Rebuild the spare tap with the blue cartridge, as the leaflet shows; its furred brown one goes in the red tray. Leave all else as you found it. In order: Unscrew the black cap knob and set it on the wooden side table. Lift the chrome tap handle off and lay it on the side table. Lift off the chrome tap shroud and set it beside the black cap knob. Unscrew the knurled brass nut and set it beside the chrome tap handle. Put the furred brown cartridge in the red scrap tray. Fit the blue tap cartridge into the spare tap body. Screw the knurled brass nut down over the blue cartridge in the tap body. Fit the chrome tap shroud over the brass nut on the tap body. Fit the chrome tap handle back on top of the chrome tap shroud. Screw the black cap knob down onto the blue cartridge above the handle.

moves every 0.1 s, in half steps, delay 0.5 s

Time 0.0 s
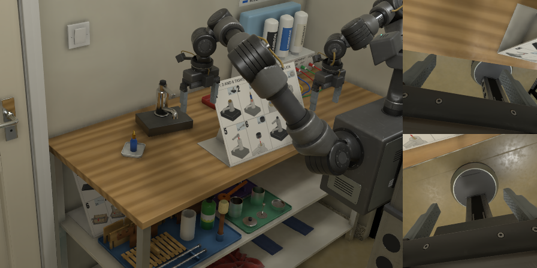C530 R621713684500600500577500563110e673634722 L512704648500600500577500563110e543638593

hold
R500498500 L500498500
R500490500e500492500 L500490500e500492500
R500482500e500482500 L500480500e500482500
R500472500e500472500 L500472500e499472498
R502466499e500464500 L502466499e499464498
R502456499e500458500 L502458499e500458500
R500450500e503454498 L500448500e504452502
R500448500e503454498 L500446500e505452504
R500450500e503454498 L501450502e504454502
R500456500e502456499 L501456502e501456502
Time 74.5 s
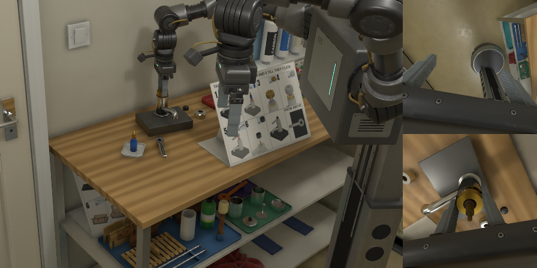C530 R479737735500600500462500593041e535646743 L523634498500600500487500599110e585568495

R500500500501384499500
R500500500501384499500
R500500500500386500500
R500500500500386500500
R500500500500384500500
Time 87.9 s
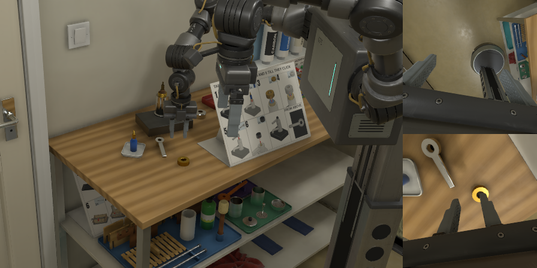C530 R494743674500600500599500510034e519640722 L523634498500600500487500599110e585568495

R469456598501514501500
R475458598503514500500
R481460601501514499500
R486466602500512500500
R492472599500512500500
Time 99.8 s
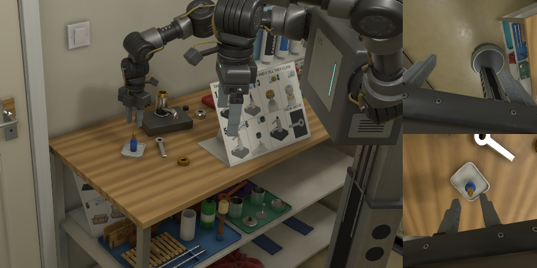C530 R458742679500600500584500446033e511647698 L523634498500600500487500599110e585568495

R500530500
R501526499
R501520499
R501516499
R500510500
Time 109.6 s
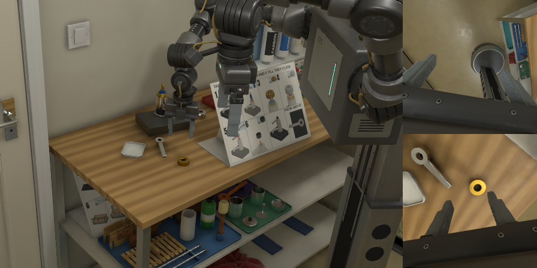C530 R501748666500600500599500489059e517649716 L523634498500600500487500599110e585568495

hold
R500512500e499502496
R499526499
R500532500
R501530501
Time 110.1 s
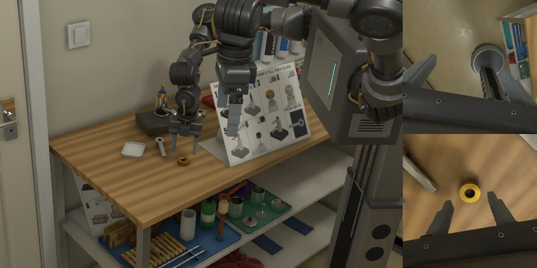C530 R503758664500600500600500491059e517655714 L523634498500600500487500599110e585568495

R501526501
R500520500
R500516500
R501514499
R500510500
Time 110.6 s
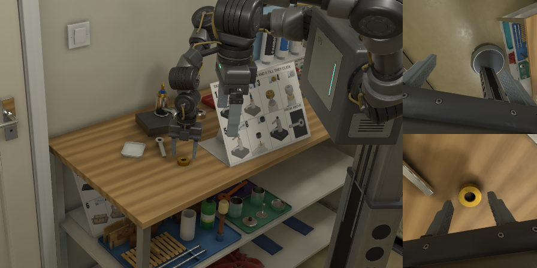C530 R503763664500600500600500491059e517658712 L523634498500600500487500599110e585568495

hold
R500502500
R500500500500500500460
R500500500500500500460
R500498500500500500460
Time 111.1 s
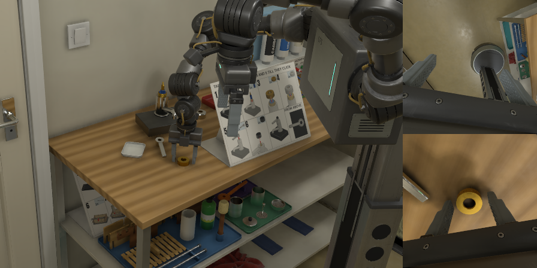C530 R503768664500600500600500491059e517661711 L523634498500600500487500599110e585568495

R500500500500500500460
R500500500500500500490
R500500500500500500490
R500500500500500500490
hold
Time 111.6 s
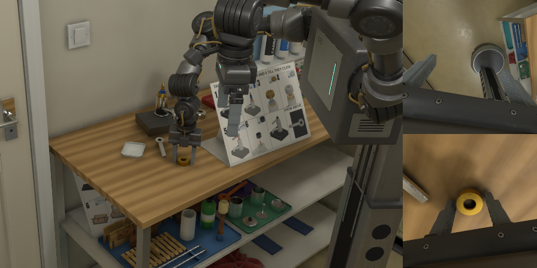C530 R503768664500600500600500491041e517662711 L523634498500600500487500599110e585568495

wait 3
R500476500
R499452501
R487438510
R478436524
R467434540
R456434556
R452434568
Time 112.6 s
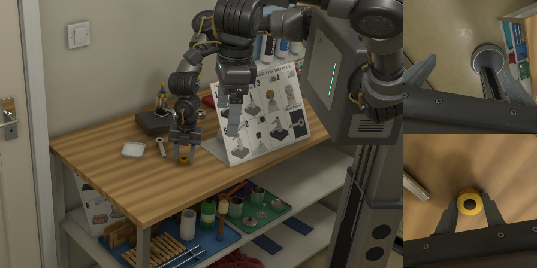C530 R503763664499600500600501491041e517659712 L523634498500600500487500599110e585568495

R453436572
R459438575
R461438578e522450540
R466438580
R466438583
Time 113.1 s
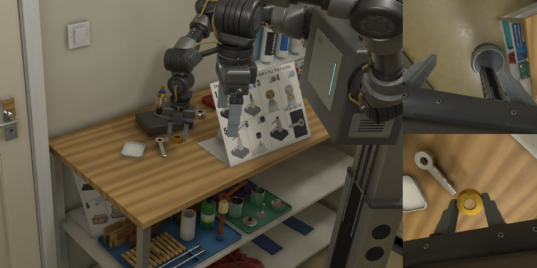C530 R494746675500600500600500491041e520646722 L523634498500600500487500599110e585568495

R470442584
R474444586
R480444589
R482448589
R485452594
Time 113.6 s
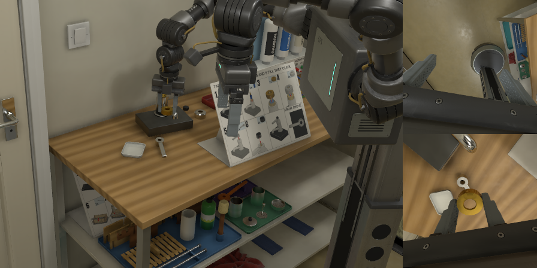C530 R483729698500600500600500491041e526635732 L523634498500600500487500599110e585568495

R489462593
R495480585
R501502574
R503528550
R504542527
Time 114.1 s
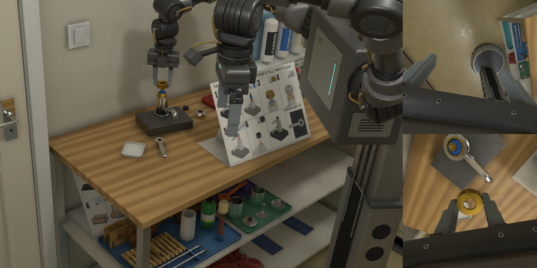C530 R479716719500600500600500491041e533628740 L523634498500600500487500599110e585568495

R503532511
hold
hold
hold
hold
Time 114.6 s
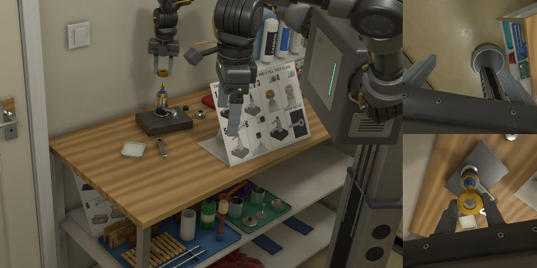C530 R478718735500600500600500491041e536630743 L523634498500600500487500599110e585568495

R499504499500486500500
R499508499500474500500
R501514499500468500500
R501518499500470500500
R500528500500480500500
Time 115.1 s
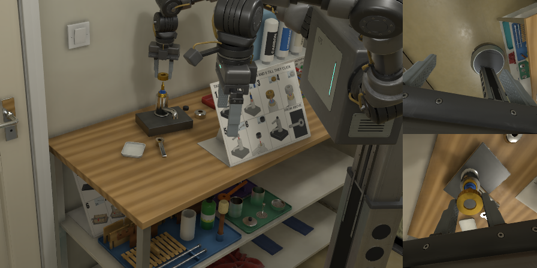C530 R479720736500600500600500491041e536630744 L523634498500600500487500599110e585568495

R500538500
R501542501
R500538500
R500532500
R501528499
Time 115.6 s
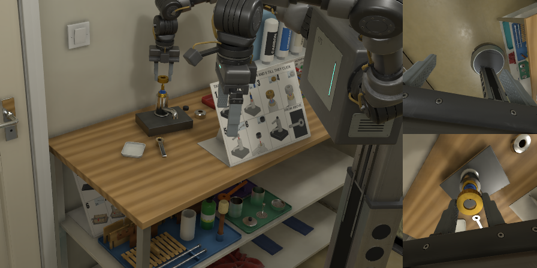C530 R478724735500600500599500514041e535632743 L523634498500600500487500599110e585568495

R500520500
R500516500
R500510500
R500508500
hold
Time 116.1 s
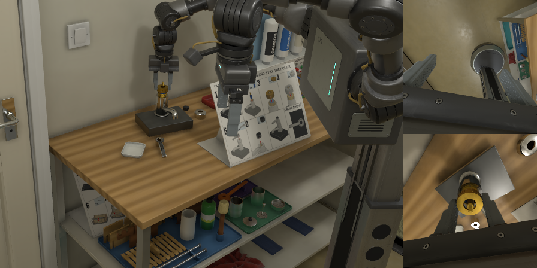C530 R479734735500600500599500515041e534637742 L523634498500600500487500599110e585568495

hold
hold
R500504500500546500500
R500504500500590500500
R500504500500612500500e503512503
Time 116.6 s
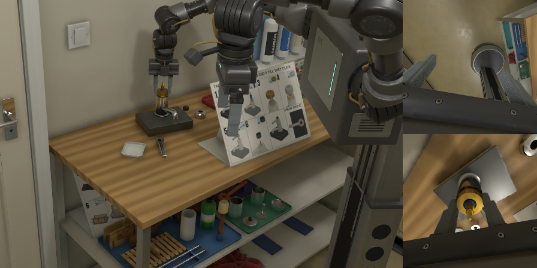C530 R479736735500600500599500514041e533638741 L523634498500600500487500599110e585568495

R500504500500616500500
R500504500500614500500
R500504500500614500500
R500504500500614500500
R500504500500616500500
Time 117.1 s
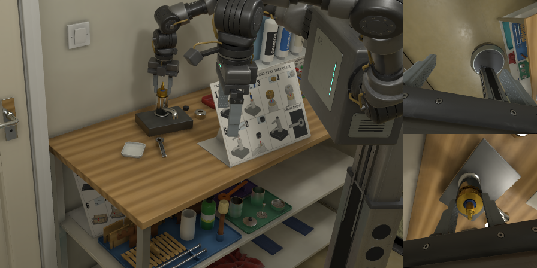C530 R479736735500600500594500465041e534640742 L523634498500600500487500599110e585568495

R500504500500616500500
R500504500500616500500
R499504499500616500500e496504498
R499504499500616500500
R499504499500614500500e496500498
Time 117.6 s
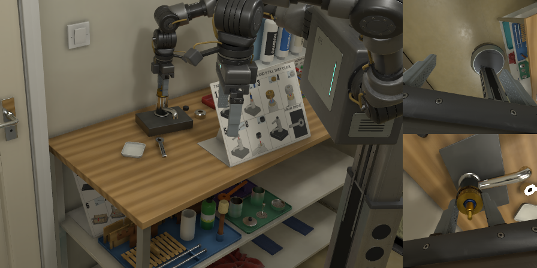C530 R479736735500600500519500402041e534644743 L523634498500600500487500599110e585568495

R500504500500614500500
R500504500500614500500e499500501
R500504500500616500500
R500504500500616500500e497498500
R500504500500616500500
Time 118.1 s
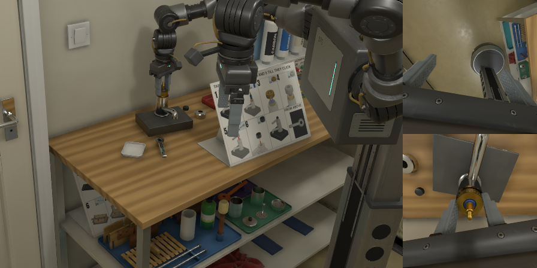C530 R479736735500600500426500433041e535646743 L523634498500600500487500599110e585568495

R499504499500614500500e499502499
R499504499500614500500e499500499
R499504499500616500500
R500504500500616500500e496498498
R500504500500616500500
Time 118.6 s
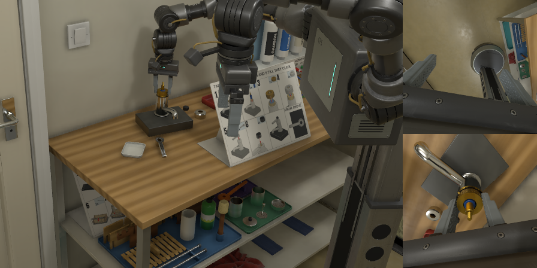C530 R479736735500600500404500528041e535646743 L523634498500600500487500599110e585568495

R500504500500616500500e497498500
R500504500500614500500
R500504500500612500500e497502500
R500504500500614500500
R500504500500608500500e496506498
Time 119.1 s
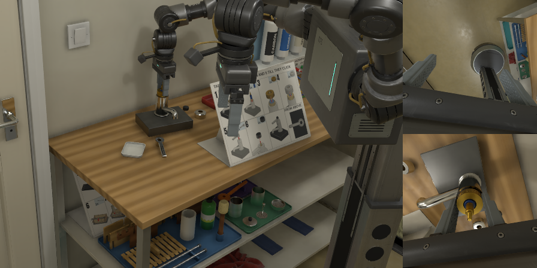C530 R479736735500600500474500596041e535646743 L523634498500600500487500599110e585568495

R500504500500568500500
R499504499500526500500
hold
hold
R500504500500500500511
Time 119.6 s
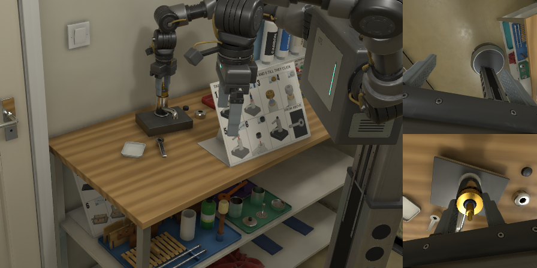C530 R479736735500600500567500574041e535647743 L523634498500600500487500599110e585568495

hold
hold
hold
R500500500500492500500
R500496500500454500500
R501494499500414500500
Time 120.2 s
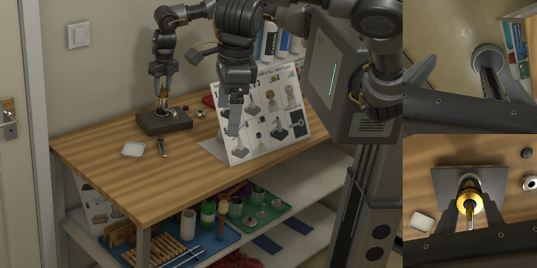C530 R479736735500600500576500565041e535647743 L523634498500600500487500599110e585568495

R501496499500392500500
R500498500500388500500e496480498
R500500500500388500500
R499500501500388500500
R500500500500388500500
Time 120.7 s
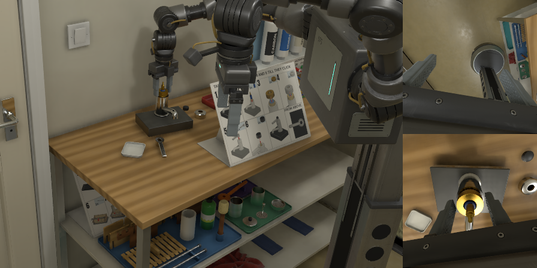C530 R479737735500600500560500580052e535646743 L523634498500600500487500599110e585568495

R500498500500388500500
R500498500500388500500e493478496
R501500501500388500500
R500500500500388500500
R501500499500388500500
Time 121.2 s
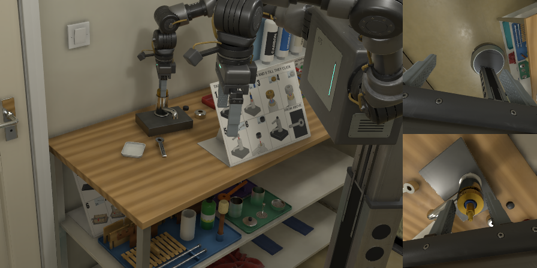C530 R479736735500600500464500593052e534642742 L523634498500600500487500599110e585568495

R500500497500388500500e499498499
R500500500500388500500
R500500503500386500500e499500501
R499498501500386500500e500504500
R500500500500388500500
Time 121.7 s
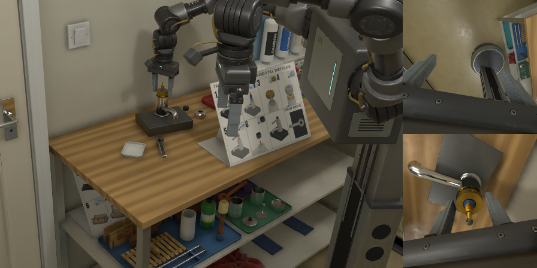C530 R479736735500600500402500519052e533638741 L523634498500600500487500599110e585568495

R501500499500388500500e500502503
R500498500500388500500
R501500501500386500500e500500503
R500500500499386501500e504502502
R503502500500394500460
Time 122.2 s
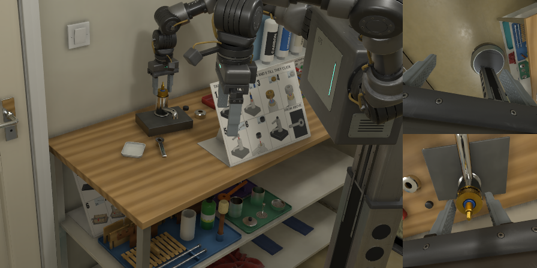C530 R479736735500600500432500427052e533638741 L523634498500600500487500599110e585568495

R500500500500434500460
R499498499500472500460
R500498500500496500460
R500500500500500500490
R500500500500502500490
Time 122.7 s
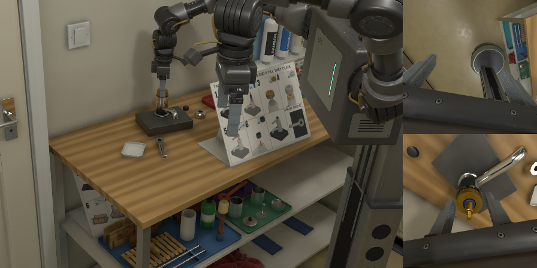C530 R479736735500600500525500403052e533638741 L523634498500600500487500599110e585568495

R500500500500508500490
R500500500500546500500
R500500500500588500500
R500500500500612500500
R500500500500614500500
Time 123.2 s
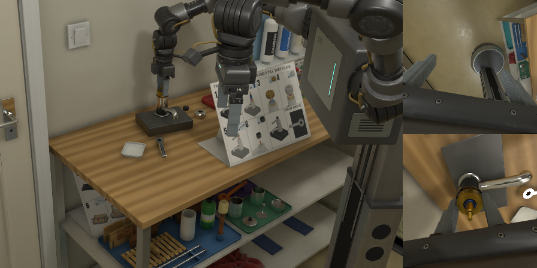C530 R479736735500600500545500410040e533637741 L523634498500600500487500599110e585568495

R500500500500614500500
R500500500500616500500
R500500500500616500500
R500500500500618500500
R500500500500616500500
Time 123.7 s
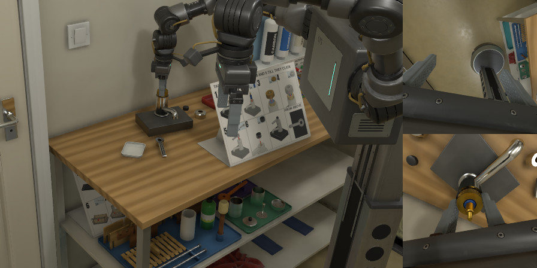C530 R479736735500600500463500407040e534641742 L523634498500600500487500599110e585568495

R500500500500616500500e501508501
R500500500500614500500e500496500
R500500500501616499500
R500500500501616499500e497502497 L500500500
R500500500500616500500
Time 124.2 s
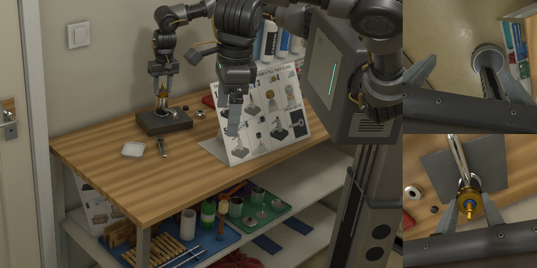C530 R479736735500600500403500475040e535646743 L523634498500600500487500599110e585568495

R500500500500616500500e496496498
R500500500500618500500
R500500500500614500500e499494499
R500500500500616500500
R500500500500616500500e497498500
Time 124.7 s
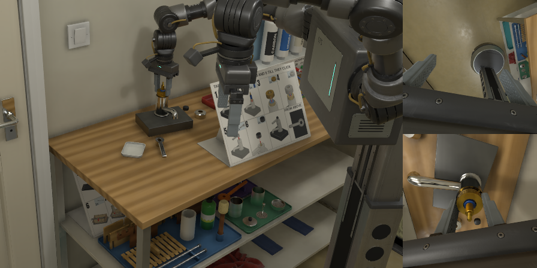C530 R479737735500600500429500570040e535647743 L523634498500600500487500599110e585569495

R500500500500618500500
R500500500500614500500
R500500500500608500500e504508502
R500500500500572500500
hold
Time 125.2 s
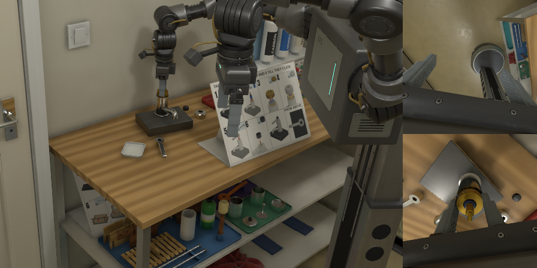C530 R479737735500600500526500597040e535646743 L523634498500600500487500599110e585568495

hold
R500500500500500500500
R500500500500500500512
hold
hold
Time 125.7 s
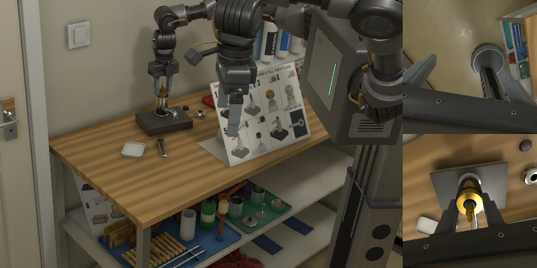C530 R479737735500600500583500555040e535648743 L523634498500600500487500599110e585568495

hold
hold
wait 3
R500498500500492500500
R500498500500454500500
R500500500500412500500
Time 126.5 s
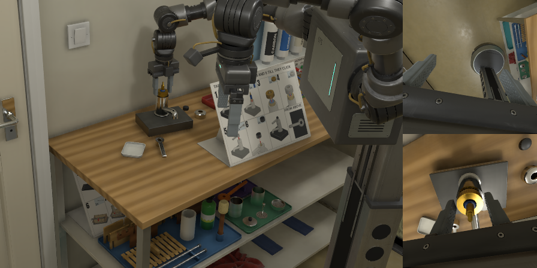C530 R479737735500600500583500555052e535648743 L523634498500600500487500599110e585568495

R501500499500390500500
R500500500500384500500e497480497
R500498500500384500500
R500498500500382500500
R500500500500384500500
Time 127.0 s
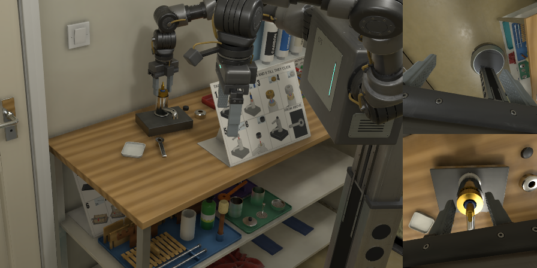C530 R479737735500600500563500578052e535647743 L523634498500600500487500599110e585568495

R500500500500384500500
R500500500500384500500e497478494
R500500500500382500500
R500498500500384500500
R500498497500386500500
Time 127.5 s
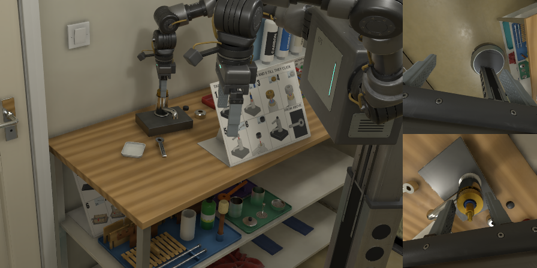C530 R479737735500600500464500593052e534643742 L523634498500600500487500599110e585568495

R501500499500386500500e500498500
R500500500500384500500
R500500503500386500500
R500498500500384500500e501502501
R500500500500384500500
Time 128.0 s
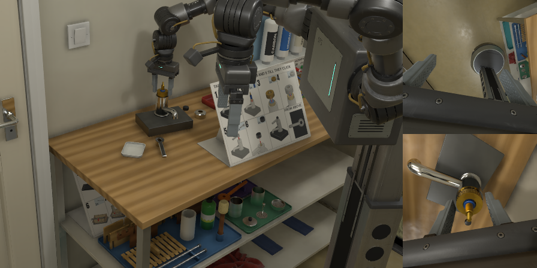C530 R479737735500600500401500516052e533638741 L523634498500600500487500599110e585569495

R501502501500384500500e500502503
R499498499500382500500e500502500
R501500501500386500500
R500500500499384499500e497500500
R500498500499392499500
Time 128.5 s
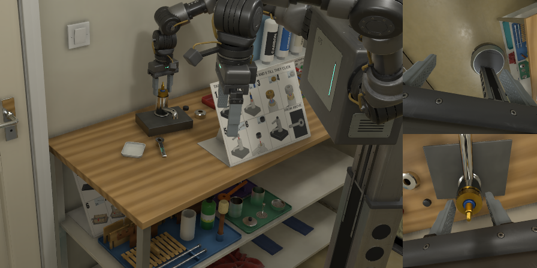C530 R479737735500600500436500423052e533638741 L523634498500600500487500599110e585569495

R500500500500430500500
hold
hold
R500498500500500500460
R500500500500500500460
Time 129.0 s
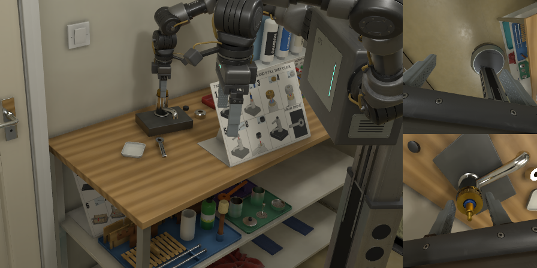C530 R479737735500600500539500408052e533638741 L523634498500600500487500599110e585569496

R500500500500500500460
R500500500500500500490
R500500500500508500490
R500500500500546500490
R500500500500590500500
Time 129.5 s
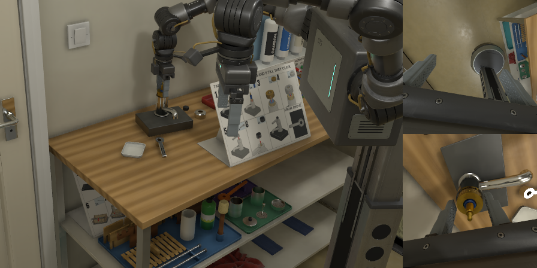C530 R479737735500600500544500410040e533637741 L523634498500600500487500599110e585569496

R500500500500612500500
R500500500500614500500
R500500500500614500500
R500500500500616500500
R500500500500616500500
